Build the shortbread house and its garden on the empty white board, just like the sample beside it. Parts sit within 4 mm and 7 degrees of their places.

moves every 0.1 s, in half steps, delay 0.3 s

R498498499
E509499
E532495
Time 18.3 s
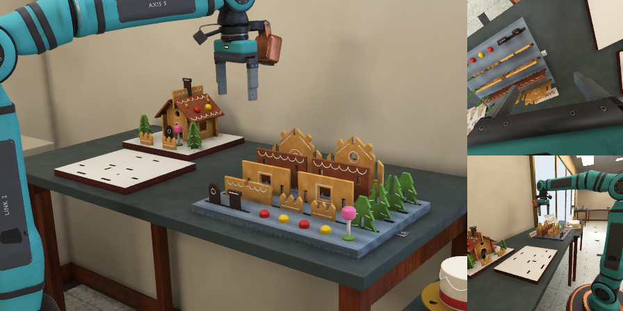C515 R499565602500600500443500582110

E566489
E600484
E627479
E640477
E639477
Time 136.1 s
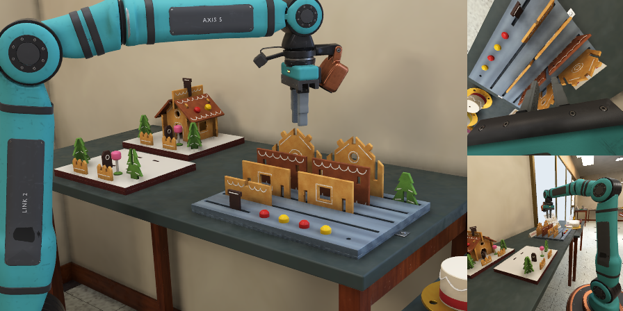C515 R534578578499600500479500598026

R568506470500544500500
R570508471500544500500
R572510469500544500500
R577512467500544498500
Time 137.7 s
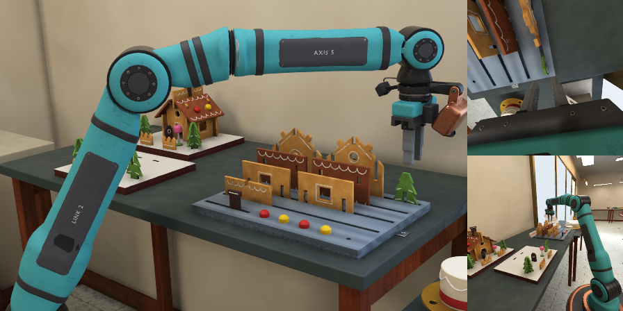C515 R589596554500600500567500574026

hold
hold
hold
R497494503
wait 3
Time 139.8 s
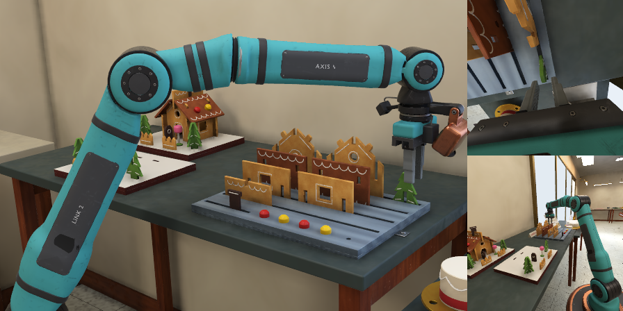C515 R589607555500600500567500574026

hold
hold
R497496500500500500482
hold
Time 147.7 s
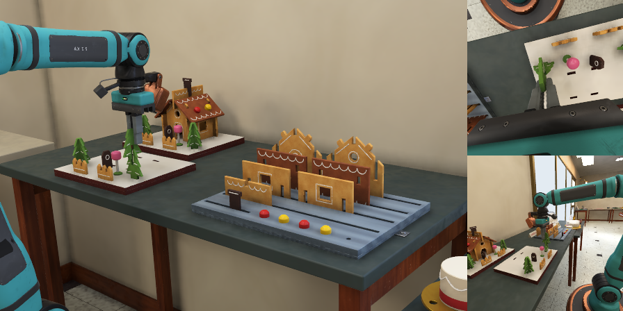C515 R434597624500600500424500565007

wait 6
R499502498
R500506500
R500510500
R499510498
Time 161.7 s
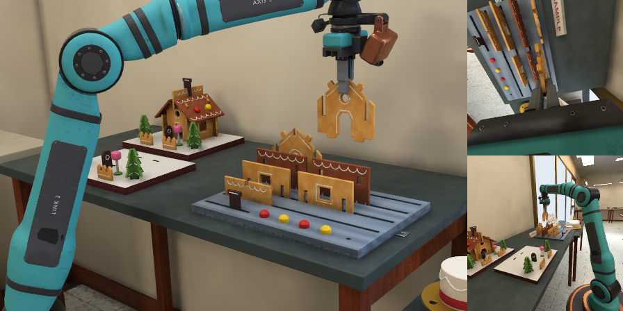C515 R555558582500600500567500575007

R385472554
R382480557
R382488557
R382494557
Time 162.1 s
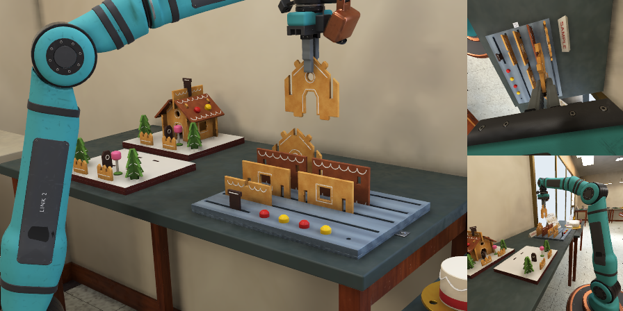C515 R538550590500600500567500575007

R384502556
R382506554
R382510554501498501500
R382514554
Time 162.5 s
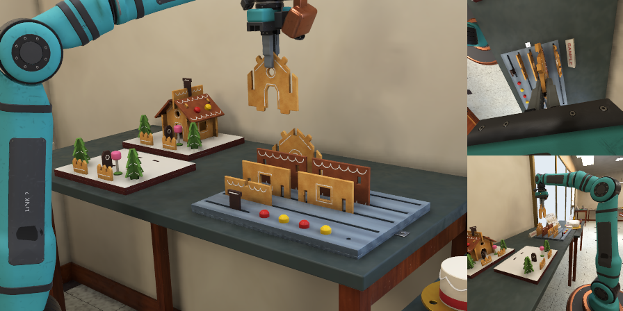C515 R517548601500600500567500575007

R383518555
R383520555
R384522556
R386524555
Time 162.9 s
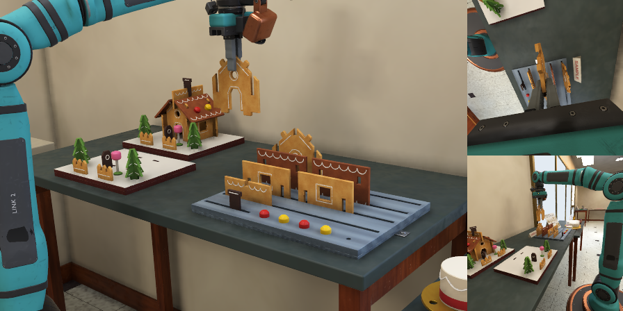C515 R496551611500600500566500575007

R386528555
R386530552
R386532552
R387536554500498500500
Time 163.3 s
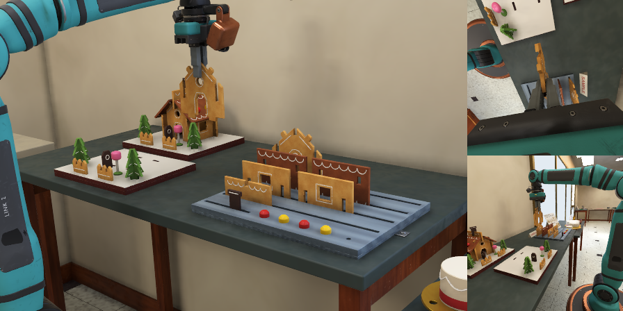C515 R475555621500600500566500575007

R387538554
R390540554
R391542552
R391546552
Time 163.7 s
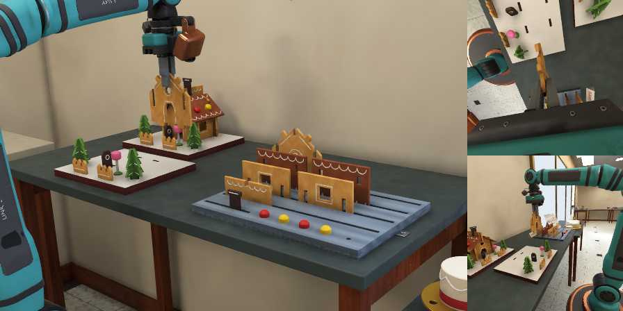C515 R454562631501600499566500575007

R394550549
R402552545
R418552539
R435552532
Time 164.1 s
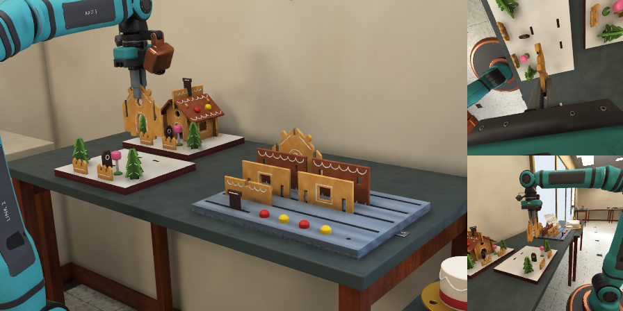C515 R434570641501600499565500576007

R457550521
R477548510
R491540502
R497532500
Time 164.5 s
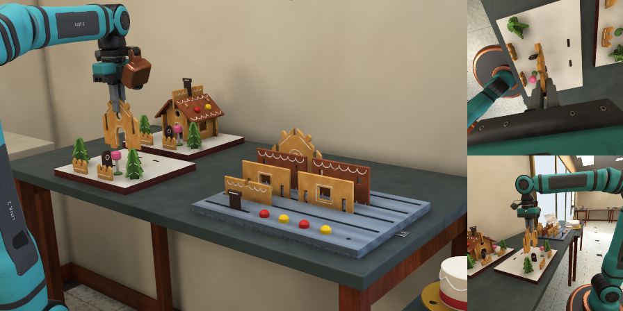C515 R420580648501600499565500576007

R499518498
hold
R499500498
hold
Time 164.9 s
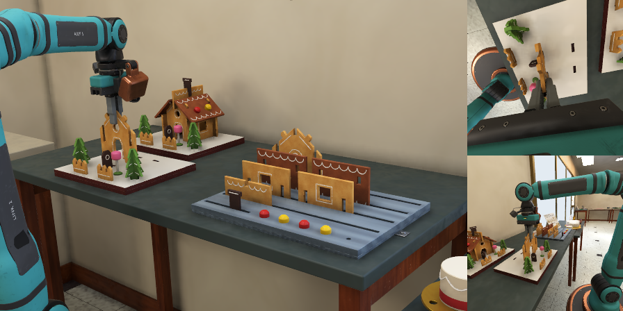C515 R418588649500600500565500576007

hold
hold
hold
R502498496
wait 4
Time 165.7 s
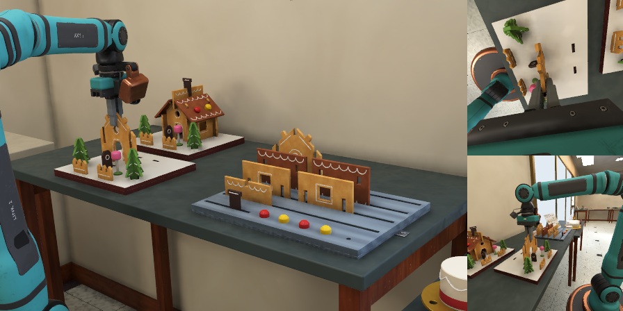C515 R418589649500600500565500576007

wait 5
R499502496
R499506496
R499508496503500500500
R499508498
R499508498
R499510498
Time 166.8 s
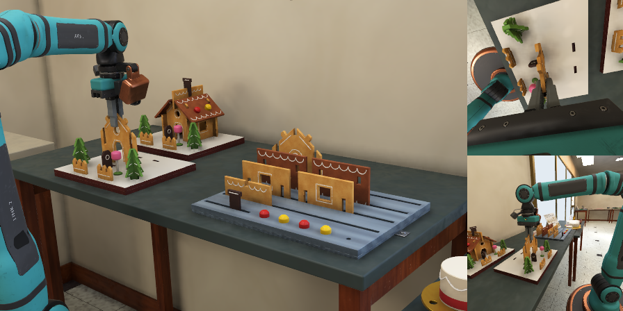C515 R418589648500600500565500576007

R499510498
R499510498
R500510497
R500510497
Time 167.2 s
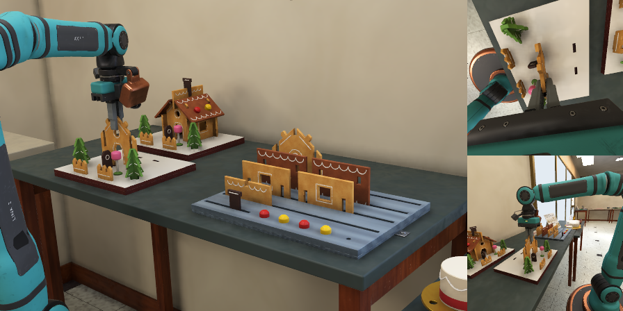C515 R418592648500600501565499576007

hold
hold
R499498498
hold
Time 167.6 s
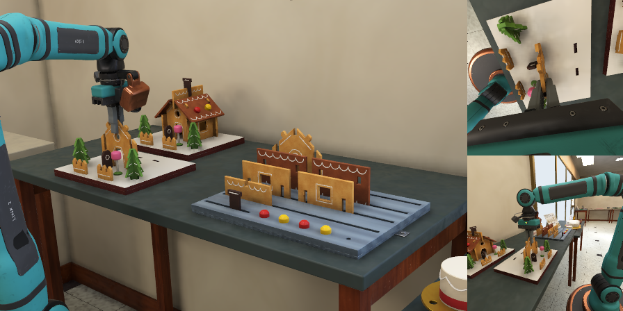C515 R418594648500600501565499576007

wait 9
R499498498500500500515
hold
hold
hold
hold
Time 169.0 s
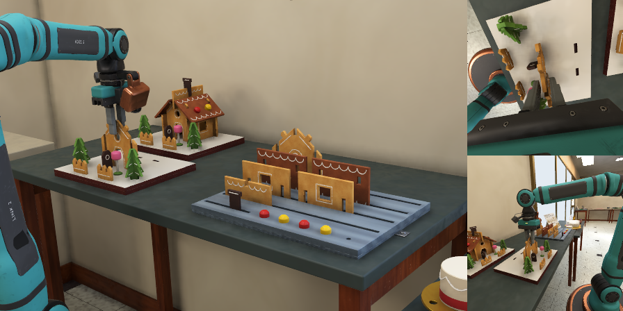C515 R418594648500600501565500576022

hold
hold
hold
hold
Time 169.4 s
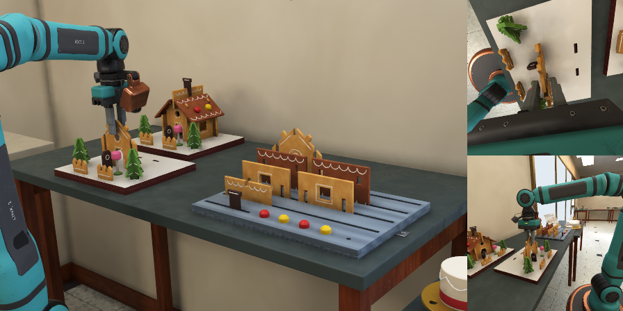C515 R418594648500600501565500576022

hold
hold
hold
hold
hold
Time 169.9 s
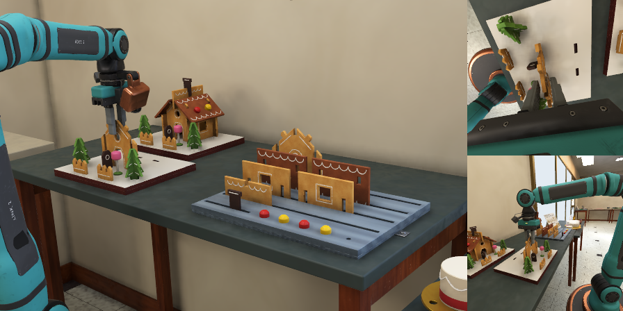C515 R418594648500600501565500576022

R499496498
R499482498
R500466497
R499452496
R500446497
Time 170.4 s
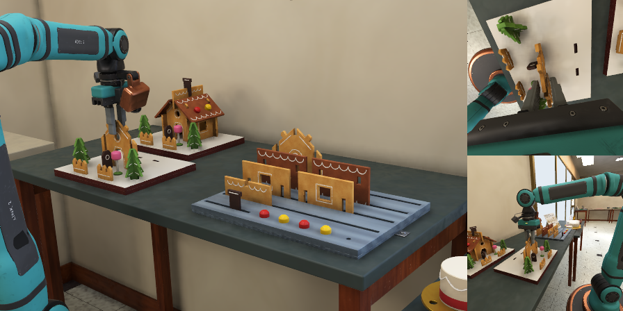C515 R418594648500600501565500576022

R509446495
R521450490
R545454479
R569460472500500500504
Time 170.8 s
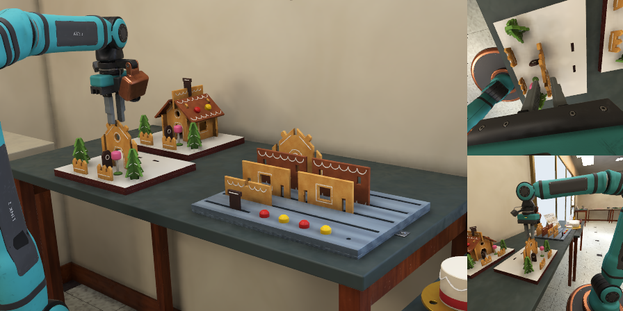C515 R419584648500600501565499576022

R594464461
R608470457
R618474453
R620480452
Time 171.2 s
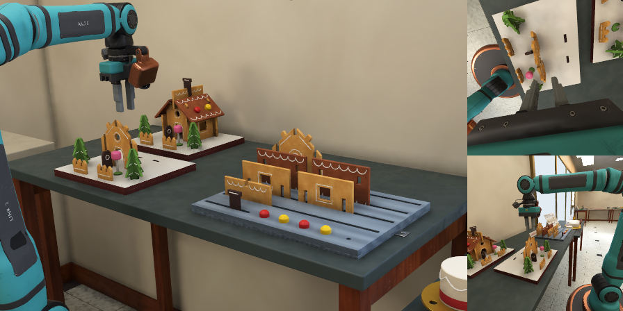C515 R427578645500600501565500576026

R623484452
R621486451
R623490452
R623490452
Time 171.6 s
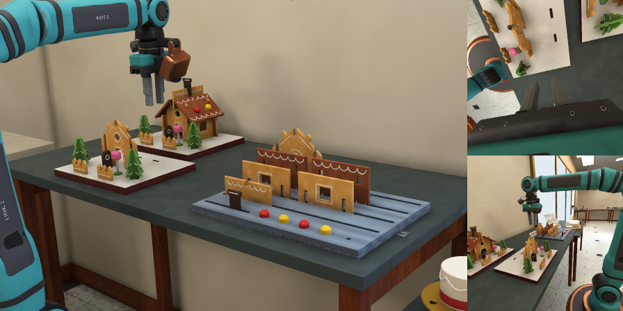C515 R449573637499600501565500576026

R623494452497502497500
R623496452
R622498452
R622500451
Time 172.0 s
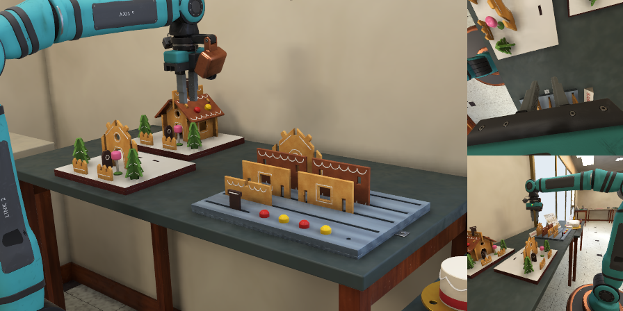C515 R474571627499600501566500575026

R622504451
R622506451
R623510453
R621514452
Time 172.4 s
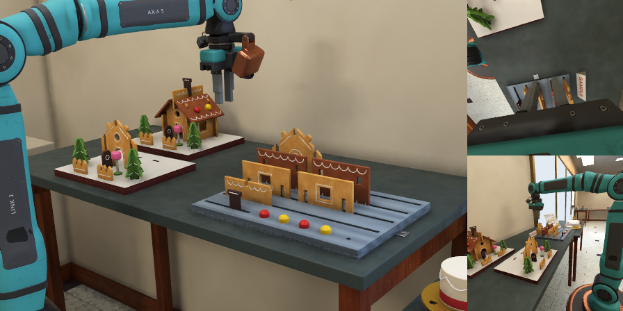C515 R494571620500600500566500575026

R615518455
R607522459
R590530466
R567534473499502498500
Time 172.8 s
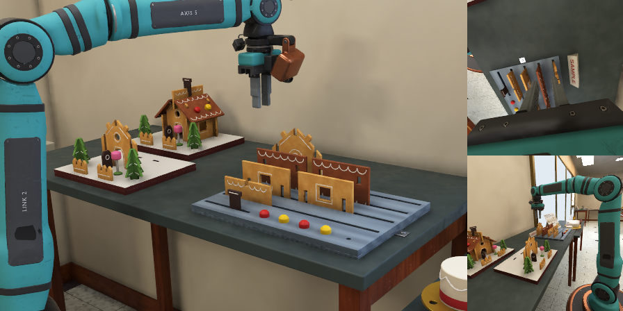C515 R516574611500600500566500575026

R536534484
R515528492
R503518497
hold
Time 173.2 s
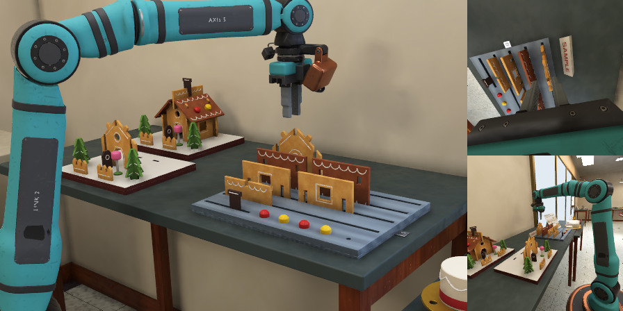C515 R532579605500600500567500575026

hold
hold
hold
hold
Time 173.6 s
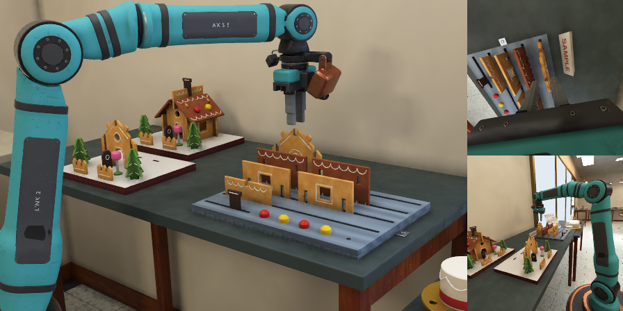C515 R533583604500600500567500574026

R497498503
hold
hold
hold
R497496500
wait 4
R497508500
R497518500503500500500
R497532500
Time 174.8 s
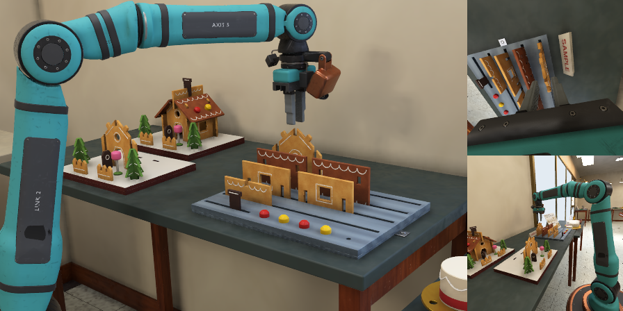C515 R533583605500600500567500574026

R499538499
R497542500
R499538501
R497530500
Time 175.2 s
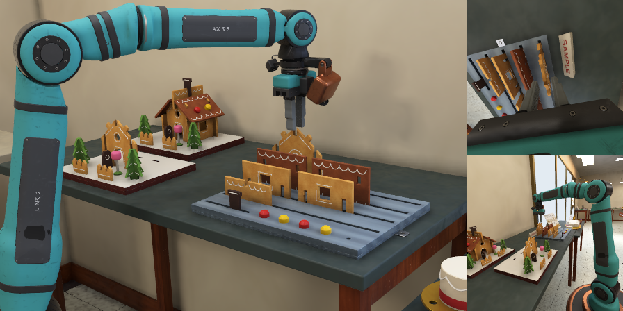C515 R533588605500600501567499574026

R499520499
R499510499
hold
hold
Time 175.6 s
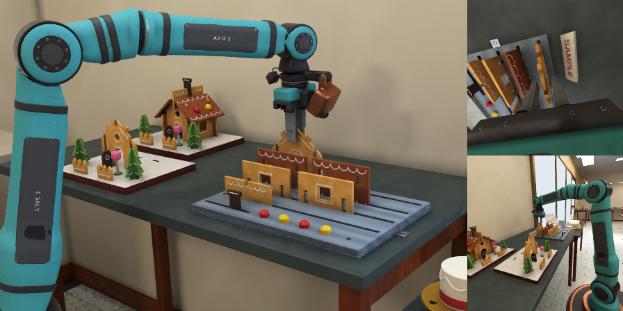C515 R533594605500600501567499574026

R497498500500500500482
hold
hold
hold
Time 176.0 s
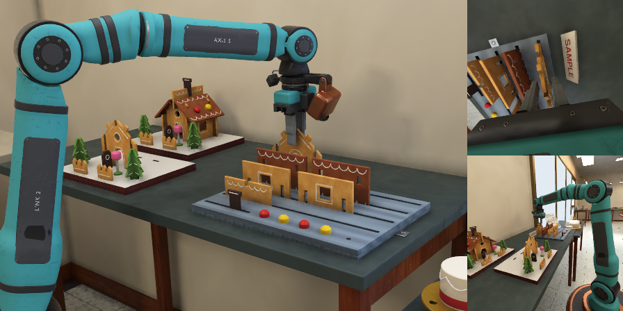C515 R533595605500600501567499574024

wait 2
R497484500
R497470500
R493458504
R484454509
R465454521
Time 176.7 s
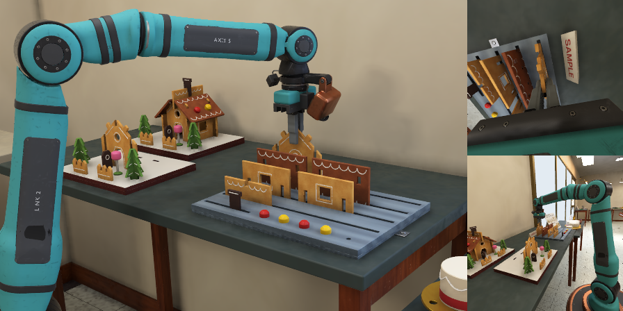C515 R533594605500600501567500574007

R443458532
R421462547
R406466557
R396470564500498500500
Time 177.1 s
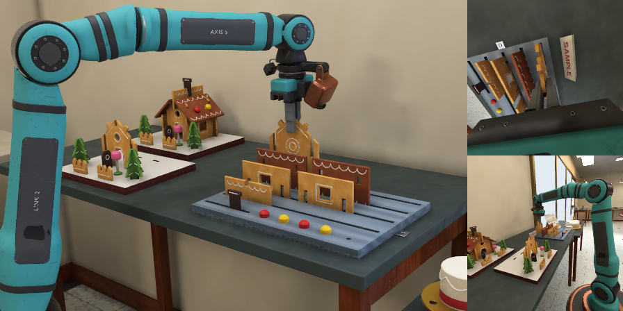C515 R531587606500600501567500574007

R393476566
R390480566
R391484567
R389486568
